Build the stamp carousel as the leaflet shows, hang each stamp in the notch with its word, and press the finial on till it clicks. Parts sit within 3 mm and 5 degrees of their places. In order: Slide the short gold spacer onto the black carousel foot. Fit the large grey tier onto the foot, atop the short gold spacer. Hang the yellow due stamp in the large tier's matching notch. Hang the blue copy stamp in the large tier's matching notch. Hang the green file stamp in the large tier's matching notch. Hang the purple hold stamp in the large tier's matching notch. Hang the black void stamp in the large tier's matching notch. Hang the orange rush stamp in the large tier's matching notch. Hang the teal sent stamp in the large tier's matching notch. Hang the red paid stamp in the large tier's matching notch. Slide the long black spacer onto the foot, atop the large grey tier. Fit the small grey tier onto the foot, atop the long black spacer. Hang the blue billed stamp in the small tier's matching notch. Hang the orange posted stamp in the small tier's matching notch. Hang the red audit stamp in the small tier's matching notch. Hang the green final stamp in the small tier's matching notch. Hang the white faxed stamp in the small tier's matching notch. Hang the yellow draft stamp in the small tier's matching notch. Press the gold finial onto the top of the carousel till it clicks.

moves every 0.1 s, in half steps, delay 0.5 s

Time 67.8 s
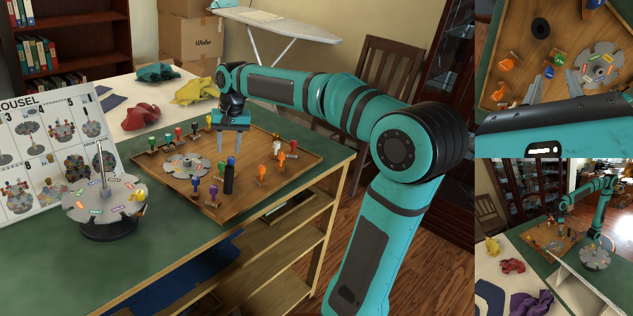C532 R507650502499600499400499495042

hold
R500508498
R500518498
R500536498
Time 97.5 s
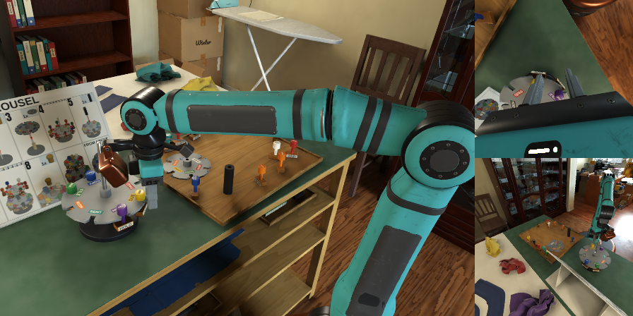C532 R463646434500600500528500404042

R513504672502506499500
R512504674502506500500
R513504673502506500500
R513504673502506500500
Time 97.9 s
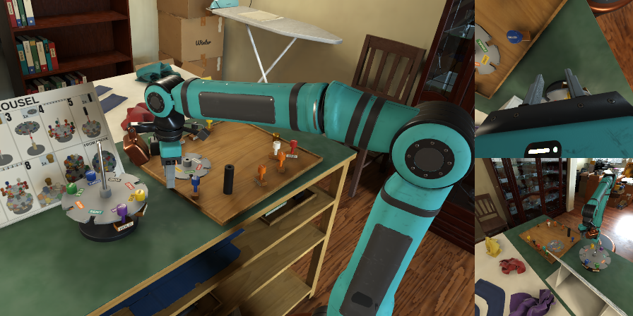C532 R469647457499600499525499403042

R512504672502506498500
R512504672502506498500
R511504673
R512506673502506500500
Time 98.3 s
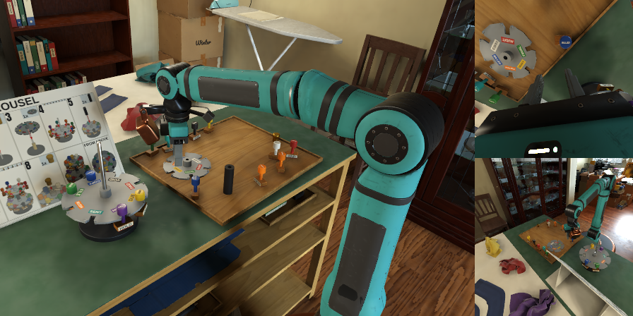C532 R470648484500600499522499402042

R512506673
R513506671502506500500
R510504660
R510504643502506498500
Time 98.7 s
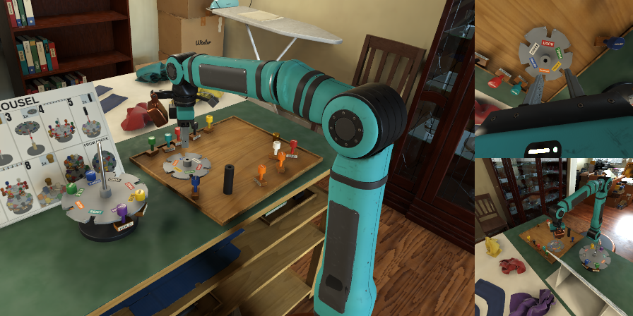C532 R472649511500600499518499402042

R508502610
R507502578
R504500543
hold
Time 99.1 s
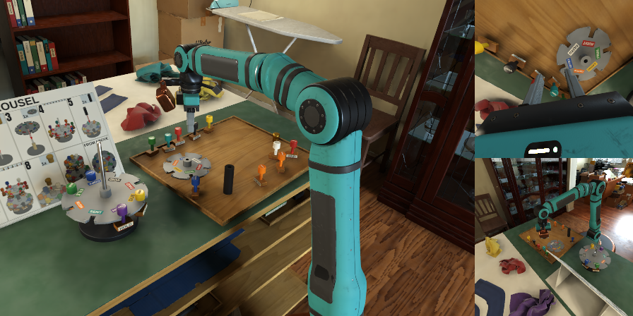C532 R474649537499600499516499401042

hold
hold
hold
hold
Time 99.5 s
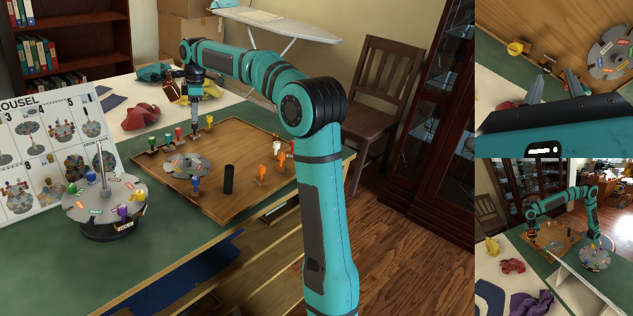C532 R475650557500600499513499401042

hold
R498496498
R497496496
hold
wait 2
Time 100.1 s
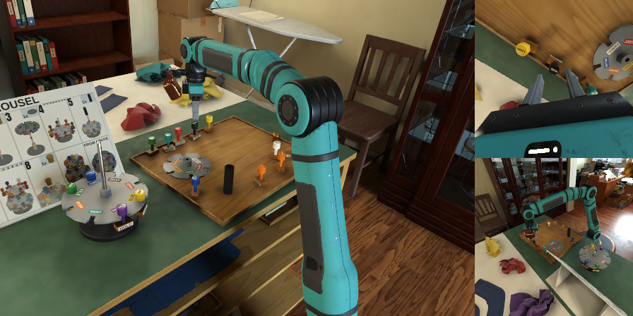C532 R476650560500600500513500401042

hold
R502508498
R502518498
R502536498
R502548498
R502548498
R502540498
